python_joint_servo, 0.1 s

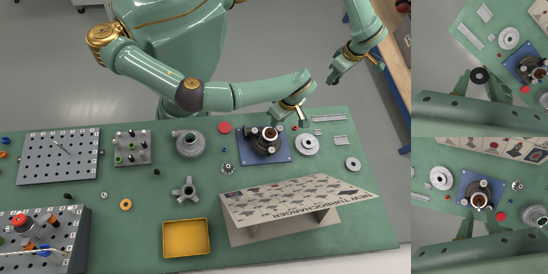R joints 101 -12 -96 57 131 -105 103, 485 111 220, -1 0 -100, -1 -100 0, 27. L joints 115 62 -107 96 133 -108 68, 480 376 254, -1 0 -100, 1 -100 0, 40. Torso joints 359. Base. Camera 683 -345 1014, -33 25 -91, 58 81 1
right.servo_j([1.762, -0.215, -1.676, 0.997, 2.293, -1.839, 1.790])
right.gripper.move(0.027)
left.servo_j([1.999, 1.084, -1.867, 1.671, 2.328, -1.887, 1.179])
left.gripper.move(0.040)
torso.move(0.359)
base.move(0.000, 0.000, 0.000)

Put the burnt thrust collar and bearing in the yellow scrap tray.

right.servo_j([1.757, -0.211, -1.676, 1.005, 2.280, -1.827, 1.788])
left.servo_j([1.999, 1.085, -1.867, 1.671, 2.328, -1.887, 1.178])
left.gripper.move(0.029)
